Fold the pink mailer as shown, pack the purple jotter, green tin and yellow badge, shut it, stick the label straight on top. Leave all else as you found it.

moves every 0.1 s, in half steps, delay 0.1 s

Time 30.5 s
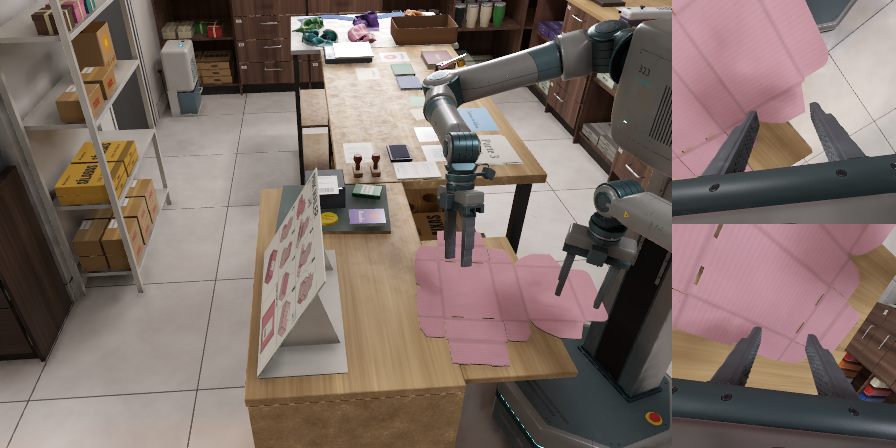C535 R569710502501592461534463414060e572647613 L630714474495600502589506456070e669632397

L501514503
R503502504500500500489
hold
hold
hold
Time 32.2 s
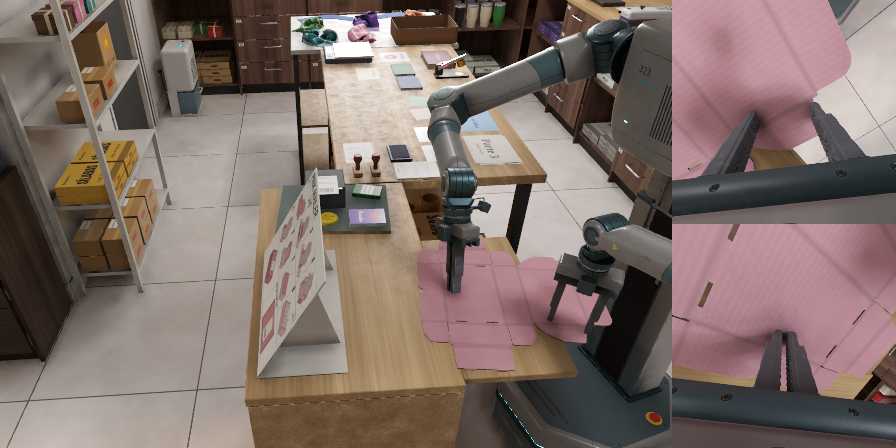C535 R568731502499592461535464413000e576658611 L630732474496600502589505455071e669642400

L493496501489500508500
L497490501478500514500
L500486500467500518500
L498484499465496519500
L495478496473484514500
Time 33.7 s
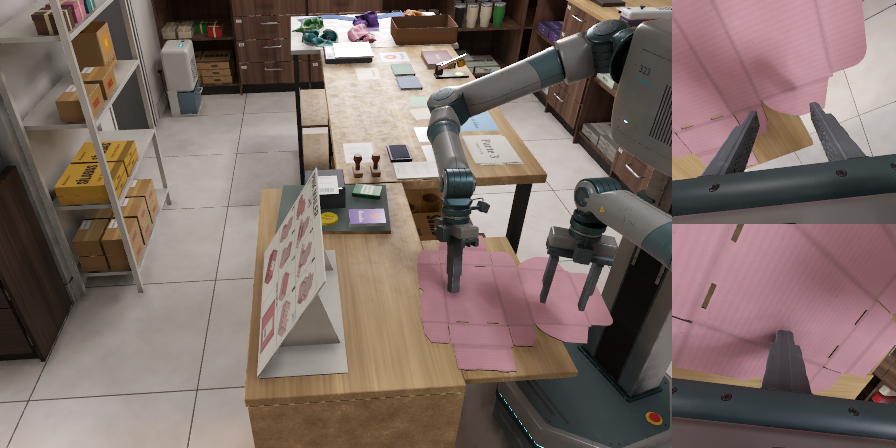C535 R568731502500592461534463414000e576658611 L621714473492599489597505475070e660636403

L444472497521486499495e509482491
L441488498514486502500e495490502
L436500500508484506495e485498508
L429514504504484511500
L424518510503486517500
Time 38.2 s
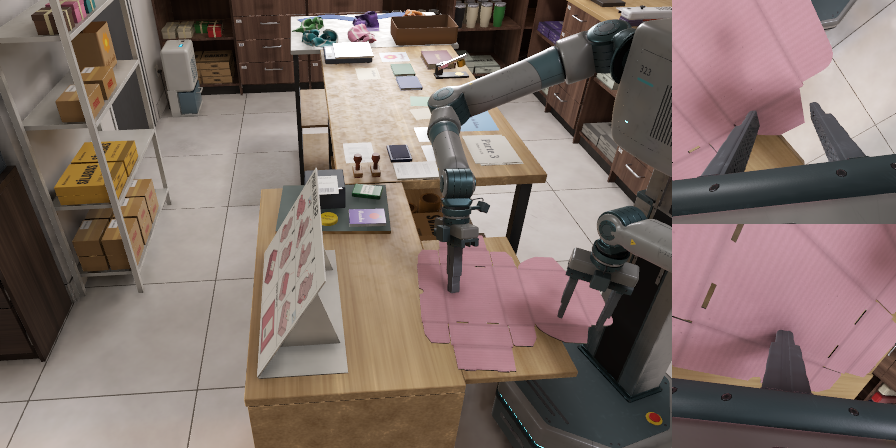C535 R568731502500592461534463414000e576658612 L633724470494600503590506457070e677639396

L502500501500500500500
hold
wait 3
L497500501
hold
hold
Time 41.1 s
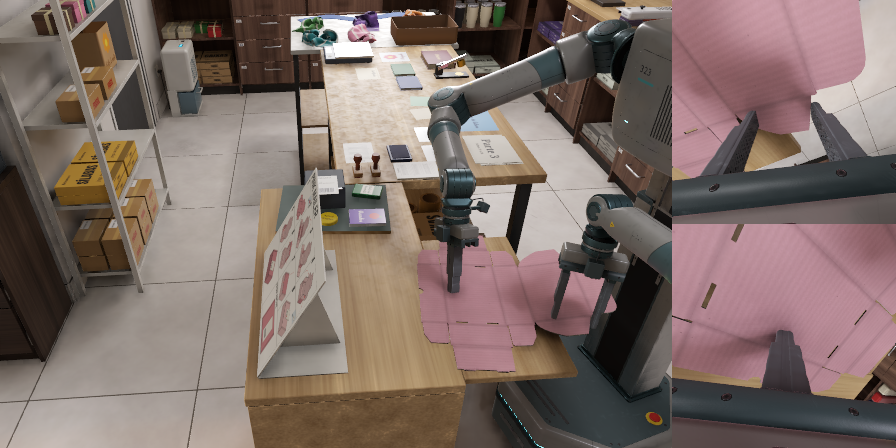C535 R568731502500592461535463414000e576658612 L629723470489597480595505469072e663645404

L453440500521488499500
L445444500522486500500
L437450501524484500500
L435460502523484502500
L433472501522484504493
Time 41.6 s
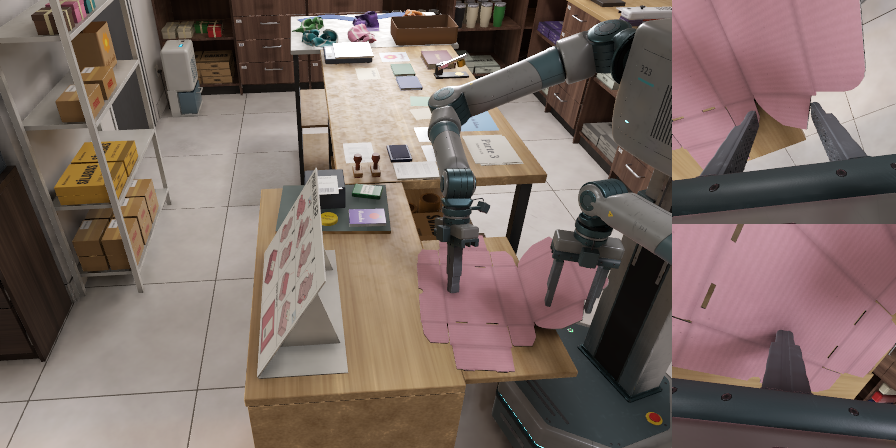C535 R568731502500592461534463414000e576658612 L622712469494599492598504478072e665636400

L433486501514482507500
L430500502509482509495e485500508
L424512506504484515500
L420518510504488520500
L437516521502492519500
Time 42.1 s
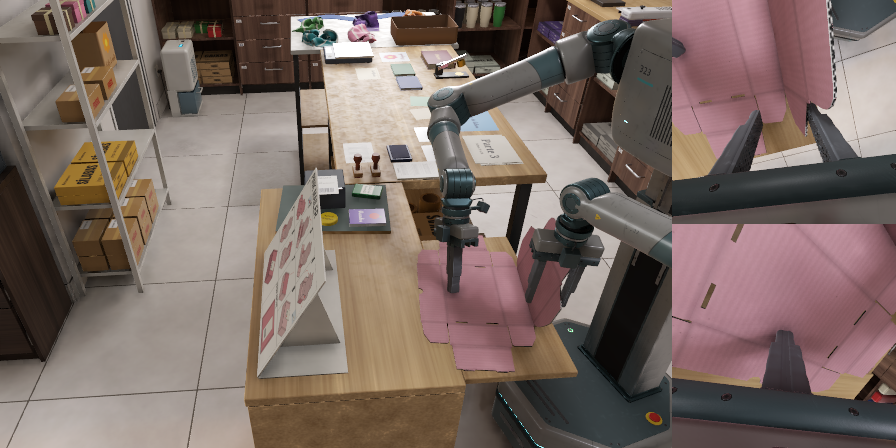C535 R568731502500592461534463414000e576658612 L608709469492600501599508490061e664634401

L461508535502496514500
L489504561
L507502588499500502494
L522502602499500493500e428518554
L529504601499500488488e424516561
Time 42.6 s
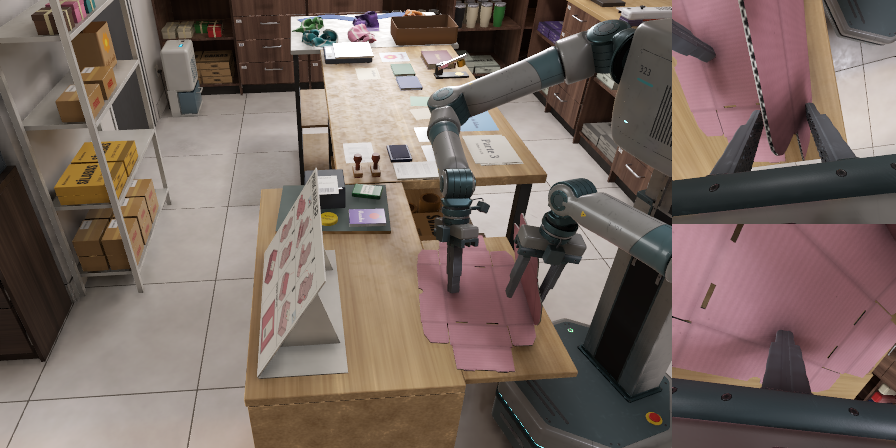C535 R568731502500592461534463414000e576658612 L601711478483599502598517494055e657638405

L536504597499500484500e425514564
L539506594500500482487e428514567
L539506594499500479500e431520571
L537506589500500482500e438520570
L527504564500500487500
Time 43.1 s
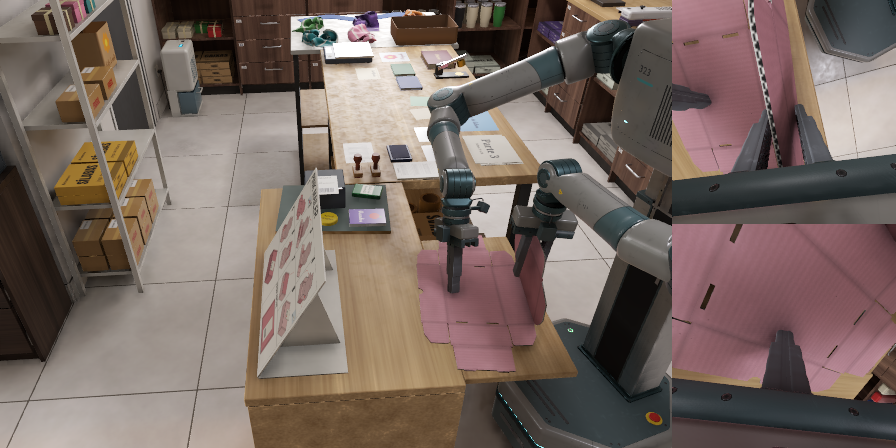C535 R568731502500592460534463414000e576658612 L608712497494600501600506494031e642641418

L517502535499500493487
hold
hold
hold
hold
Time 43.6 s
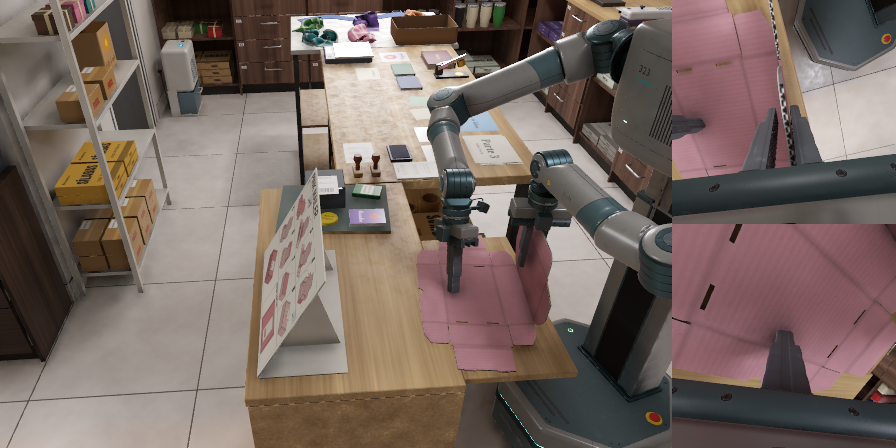C535 R568731502500592460534463414000e576658612 L611713506499600500600501494018e637643425

hold
R507496499 L500500500500500500492
R506472501
R507468499 L500500500500500500496
R506470501 L501498498500502500500
R509478504 L509498491500510500497
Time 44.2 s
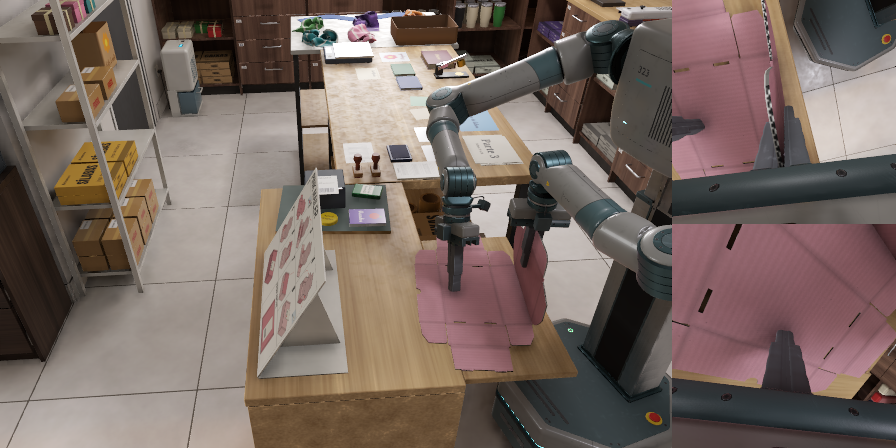C535 R569729501500592461534463414000e575657612 L611713505499600500600501494003e636644425

R513482511499500502500 L511498481500522500500
R518488513498500504500 L515500465500538500500
R521492517 L516500452500552500500
R524498518498500504500 L513500444501560498500
R524498518 L509500440499562497500
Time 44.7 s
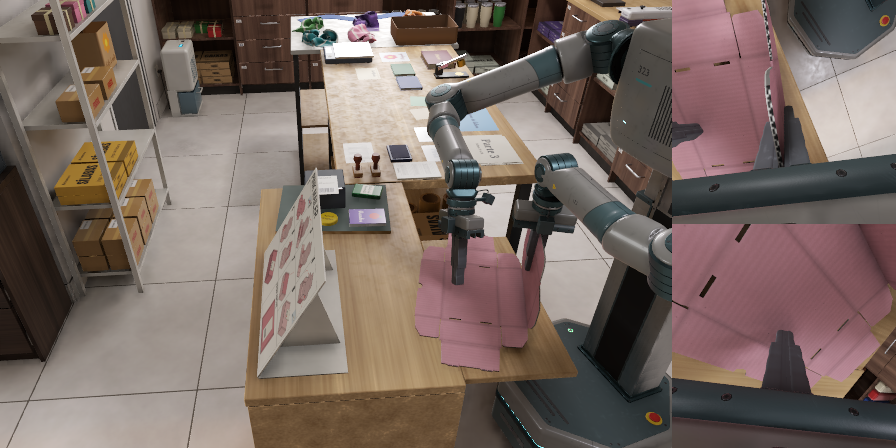C535 R571726503499592460535463414000e575656614 L612713501499600500597501476003e640642421

R521500517498500504500 L498500439499562497500
R515500514 L486500440498564499500e531470464
R506500512498502504500 L471498440500564500500e525466470
R498498508 L458498440500564500500
R492498507500502504500 L446498441500564500500
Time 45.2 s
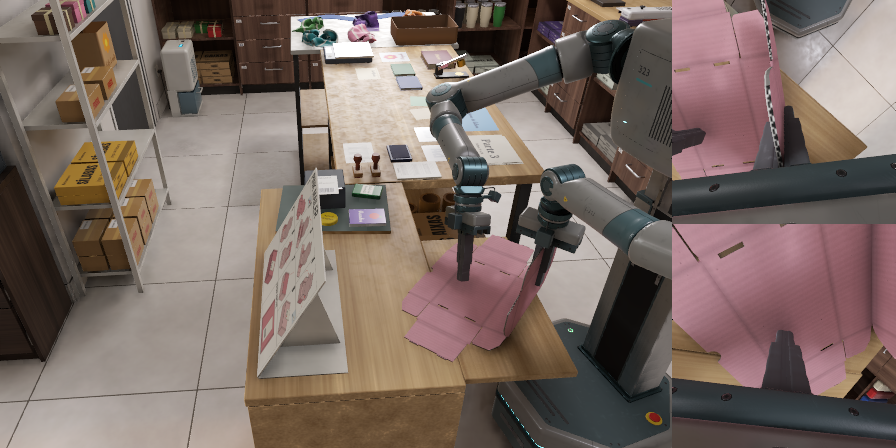C535 R575726506497591459535463414000e576657618 L611713489499600501577501437003e647636412

R488498506 L438500444498564499500
R488500506500500504500 L431500449497564501500
R488500506498500504500 L427498454497564501500
R488500506498500504500 L424498459499564502500
R488498506498500504500 L422498465499564502500
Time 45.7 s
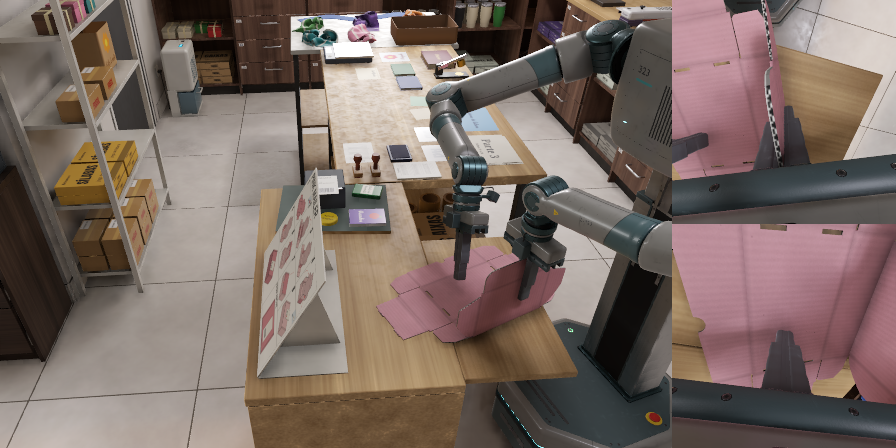C535 R572726507494591459536464414000e576657619 L599713477500600501542501409003e649631410

R488498506 L419498470499564502500e469484523
R488498506498502504500 L416498476497564501500
R488498506498502504500 L414498481497564501500
R488498506 L414498490497564501500
R488498506498500504500 L413498496499564502500
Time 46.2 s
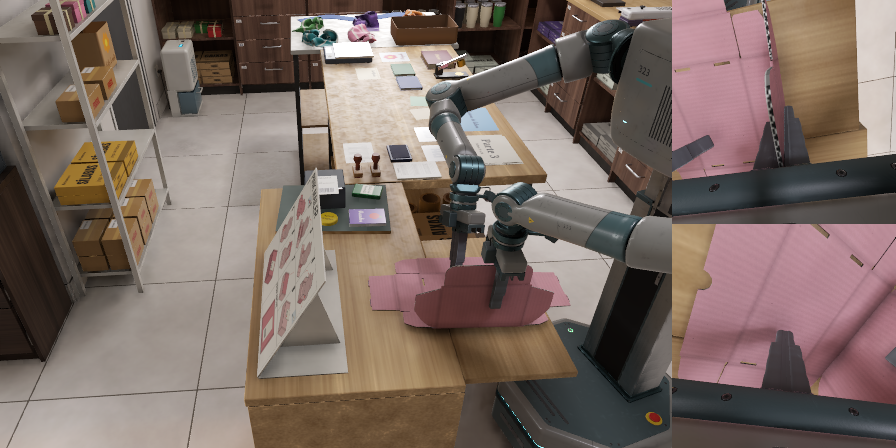C535 R570726508492590458536463414000e576657621 L582713471500600501498501400003e643628414

R488498506498500504500 L412498502499564502500
R490498506498500504500 L414498508499564502500
R488498506500500504500 L413498514498564504500
R483498503500500504500 L409496519498564504500e440500574
R473498500500502504500 L404496520498564504500e435498584
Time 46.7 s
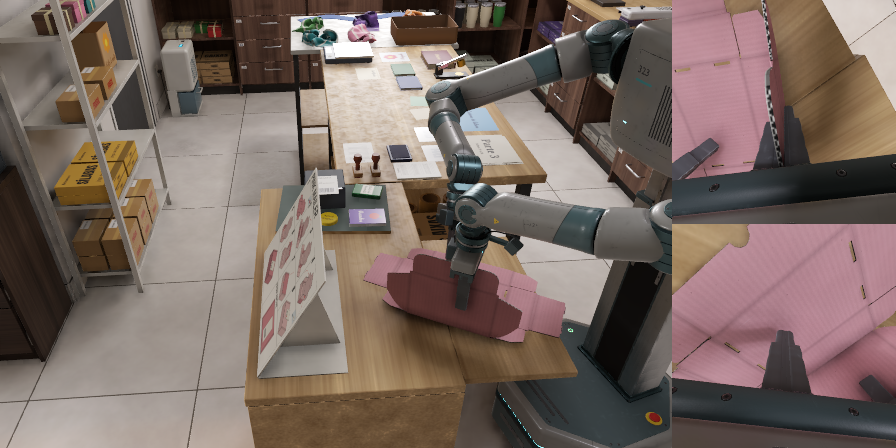C535 R567726509490590457537463414000e577657622 L564713471501600501454502411003e633628424

R464498496498502504500e495490493 L398496524498566504500
R459498494498502504500 L394498527498564504500
R455498492498500504500 L393498529498564504500
R455498492498500504500 L398498533497562505500
R461498494498500504500 L416498531497554505500
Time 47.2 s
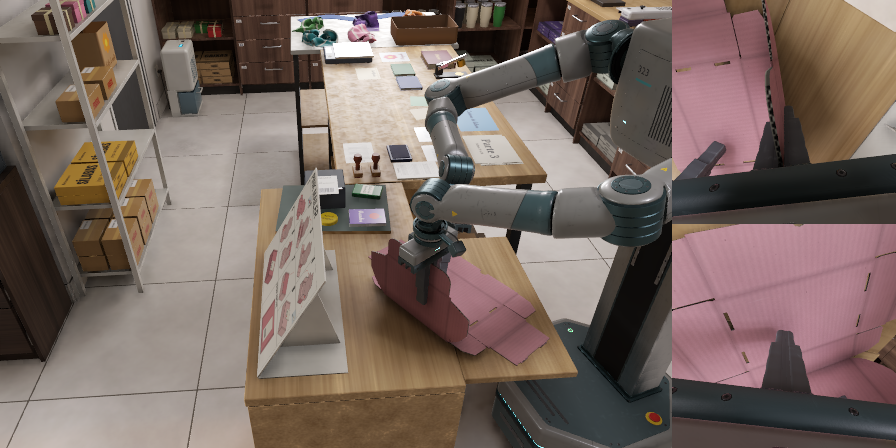C535 R560726508487589457537464414000e576655621 L543713476502600501420502441003e620629444

R470498497 L436498527497544505500
R483496499498500504500 L464498516
L484498506500514504500
hold
hold
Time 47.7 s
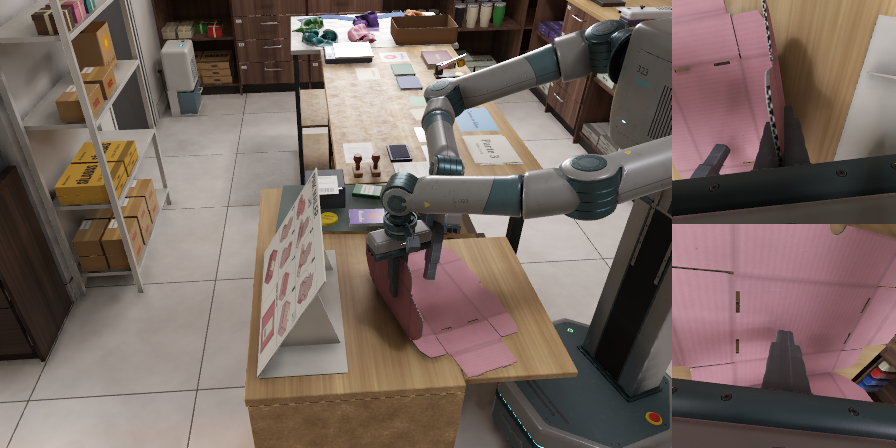C535 R553726508486589456538464415000e575655621 L530713480501600500406501465003e612630462

hold
hold
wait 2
R504500497 L506496501
hold
hold
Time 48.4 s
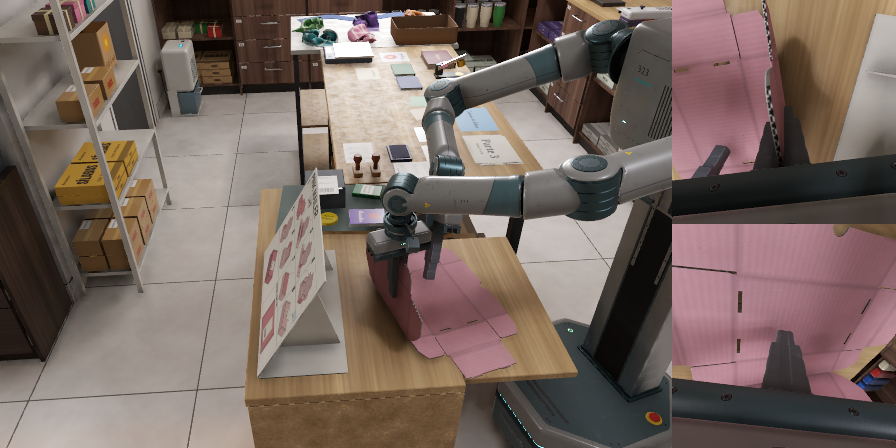C535 R553726508485589456538464415000e575655621 L530713480500600500406500466003e612630462

hold
R503498499
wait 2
R506514501
R510532503500502500500 L506494501
R510548503 L511480501499500502500
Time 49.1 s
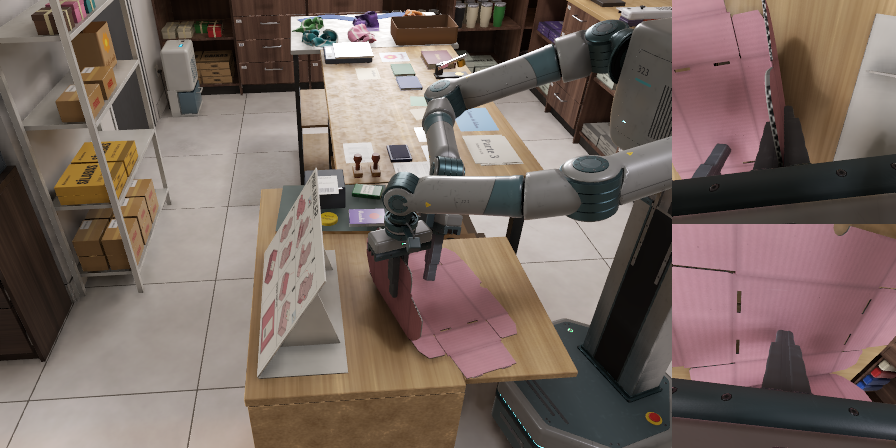C535 R554727507485589456538464415000e575655620 L530713480500600500406500466003e613630461

R506550501 L514464502498500504500
R504538500 L520452505
L525448508
L531452508e510468465
Re501508489 L537456511
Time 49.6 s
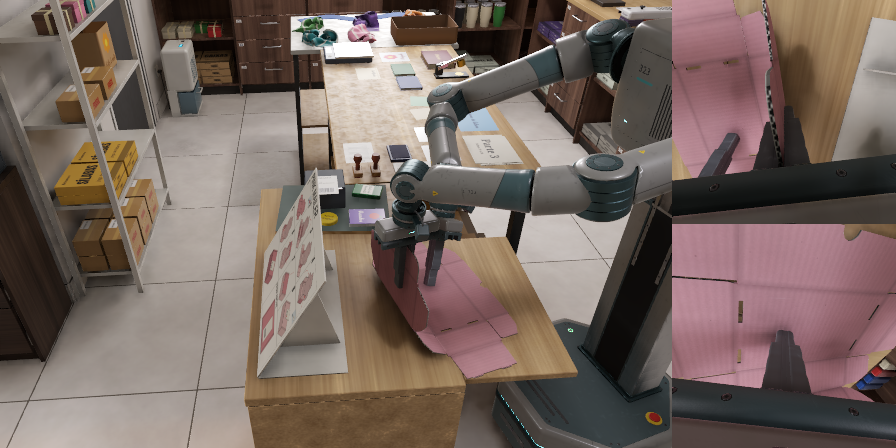C535 R554731507484588455537463415000e577659621 L533706481498600499406497466003e614626455

L542462514
L548466516
L551474518
L556482518
L556490518
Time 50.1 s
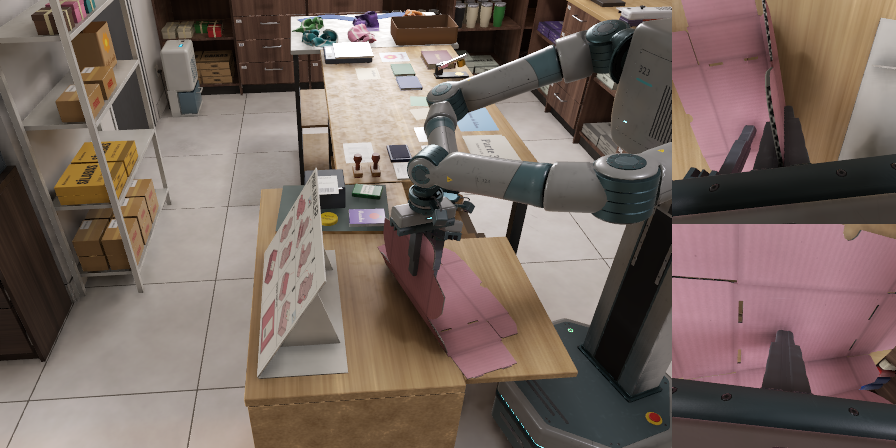C535 R554731507485588455537463415000e577658620 L542700485496600499406496466003e618621446

L558498519
L558508519
L556516518
L551526518501500494500
L546534515
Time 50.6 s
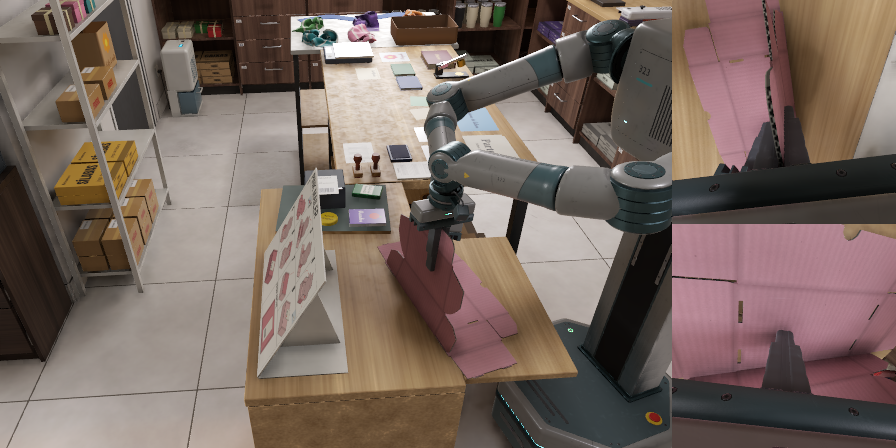C535 R554731507485588455537463415000e577658620 L552700488495600499406495466003e622621439

L532530511
L518518504
L493496497
L472478489
L451470481e480480533
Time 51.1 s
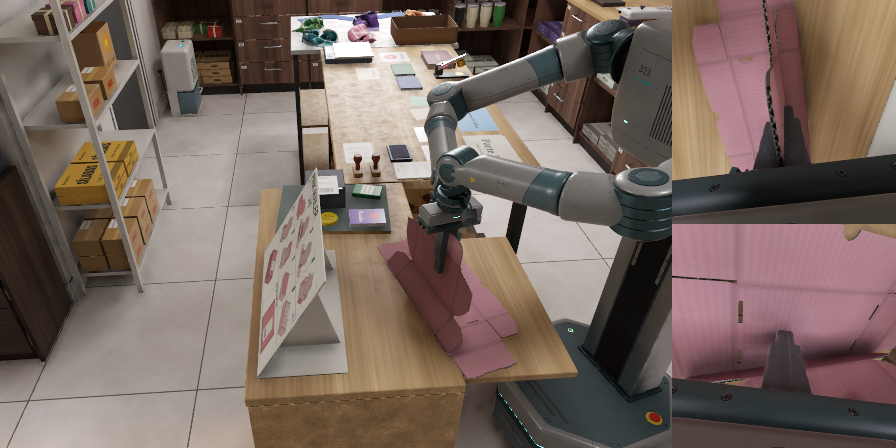C535 R554731507485588455537463415000e577658620 L555703490496600499406496466003e623623437

L438472477
L432484474
L432496474
L451502481
L471502486497500501527
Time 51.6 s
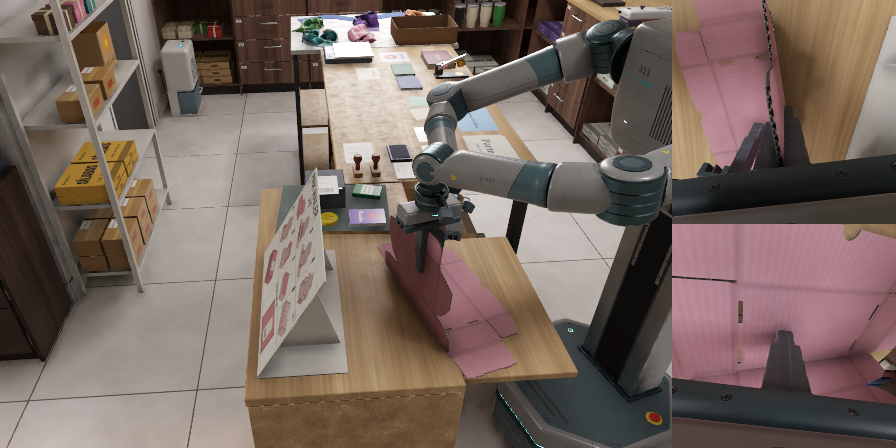C535 R554731507485588455537463415000e577658620 L543699485499600500406499466003e619621444

L485500484
L491500472499500502520
L504504436
L518508398
L532512373502500501500e549502417
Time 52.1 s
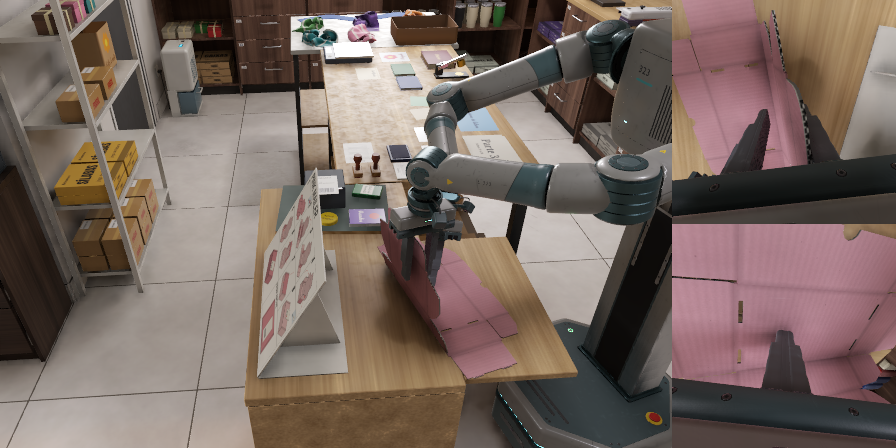C535 R554731507485588455537463415000e577658620 L541699479498600499406498466040e618621445

L537512362505500503500e557504408
L539510363513500504500e569508402
L534514368523500507500e572522406
L522536384530500508500
L505564405533500509492
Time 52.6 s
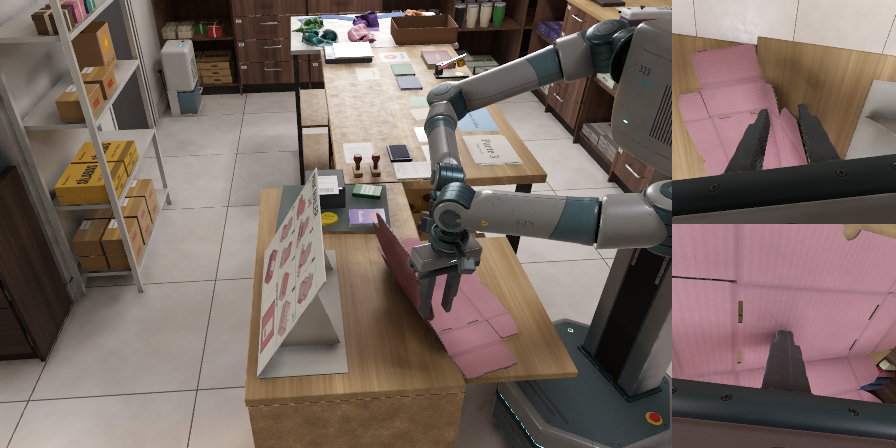C535 R554731507485588455537463415000e577658620 L548702452496600508406498466040e631623426

L486598440531500508500
L470614475527500508492
L471610528519500507500
R505532503504500497500 L484592566509500504492
R504534502507498486500 L514558569501498507500e513532495
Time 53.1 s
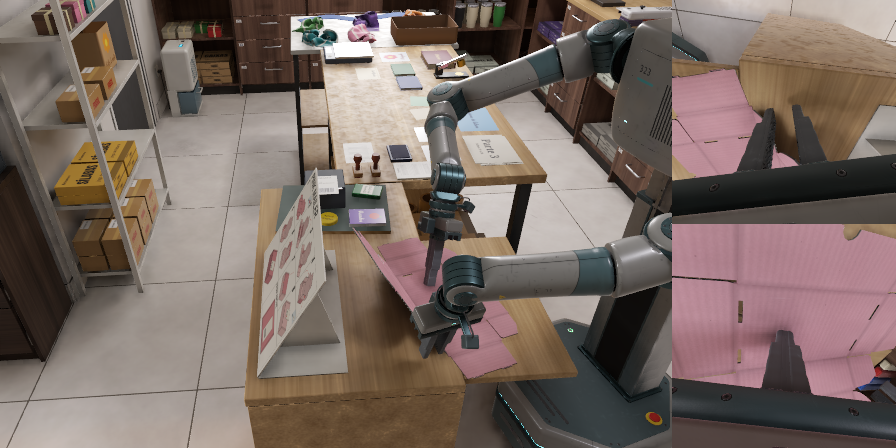C535 R554731507485588455537463415000e577658620 L545721445491596527406500466016e635637424

R504534502513494473500 L543528545495498511493e543506452
R504536502515492463500 L565510527494498513500
R504536500515492463500 L574504526494498513497
R504534500511496472500 L569502542494498513500
R504532502507498486500 L556500555494498513500
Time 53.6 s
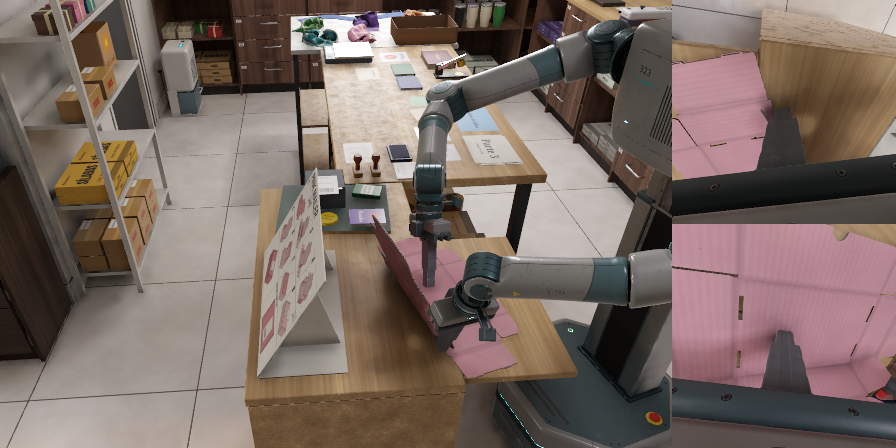C535 R554731507504592461534462414000e575655615 L554726454483596523407492465000e643640417

L535500570494498513500
L517500577494498513500
L498502583494498513500
L486502584495500511500
L483502563495498511500
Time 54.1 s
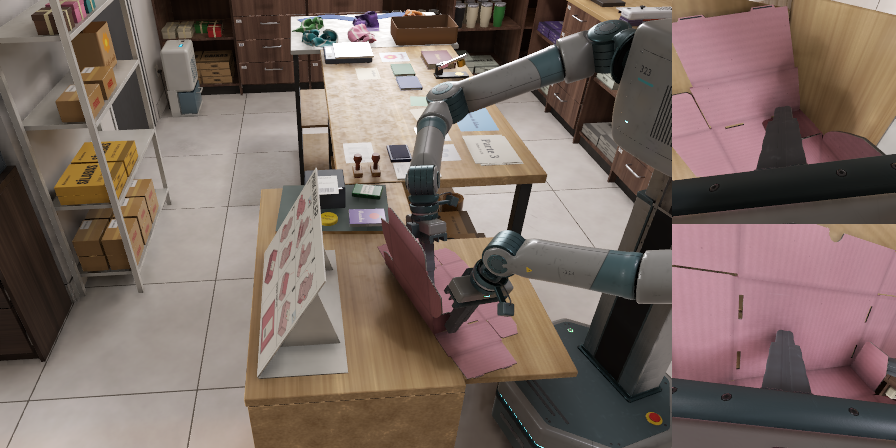C535 R554731507508592462532462413000e574654612 L560726468474595518409481464000e648640413

L493498539493498510500
L526486524490498502500e493484501
L562474528487500489500
L583470544486500482500
L588478562484500477513
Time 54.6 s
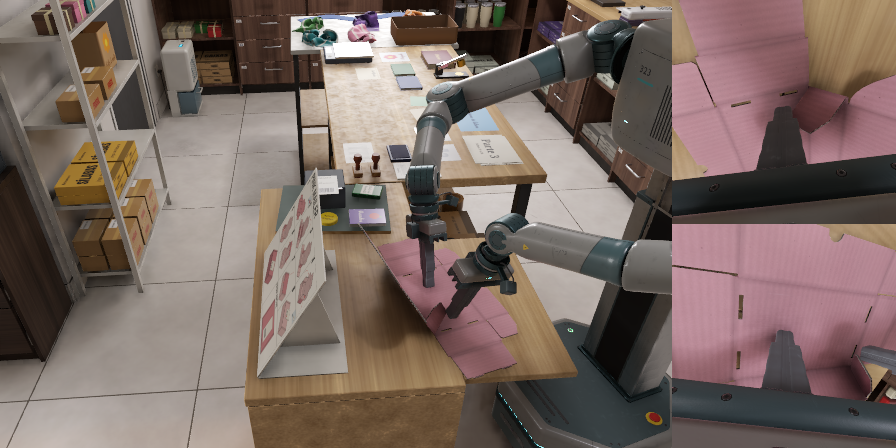C535 R554731507508592462532462413000e574654612 L563724476472595512409478464000e645639415

L583488577485500475500
L579498584484500473540
L575510589484500473534e437498567
L569518584485500475538
L548516561489500481500
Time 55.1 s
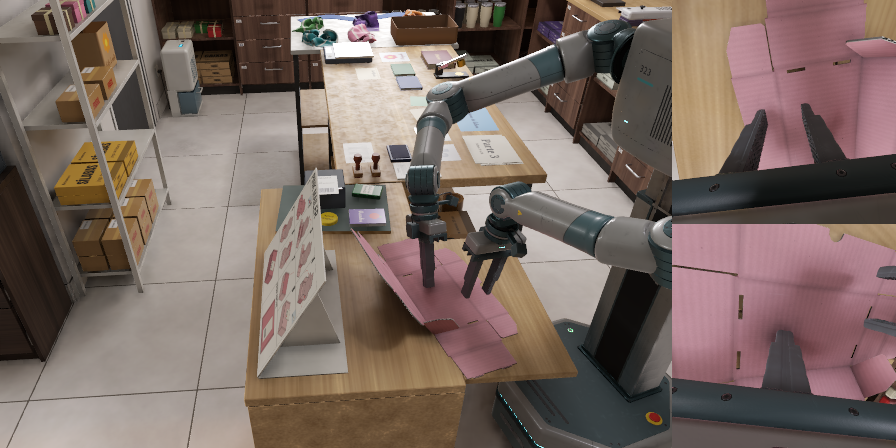C535 R554731507508592462532462414000e574654612 L580722492488599502407489466061e637637422

hold
hold
hold
hold
hold
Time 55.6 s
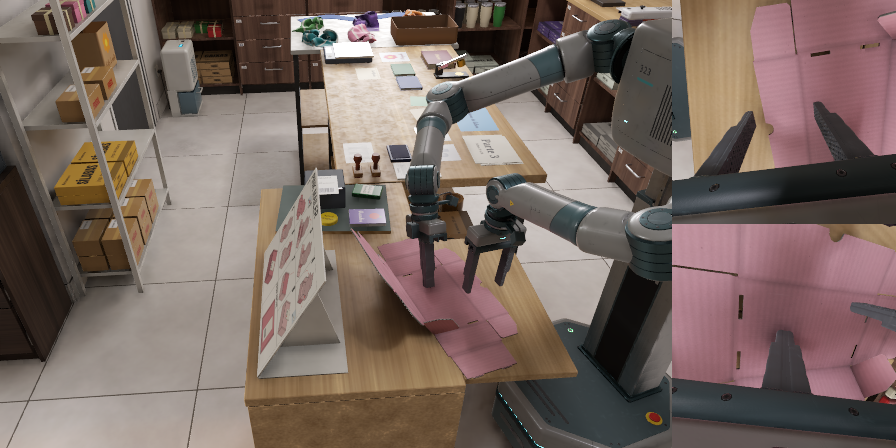C535 R554731507508592462532462414000e574654612 L585724498494600498406494466080e631637429

hold
hold
L498502499
L496504498
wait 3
L497522501
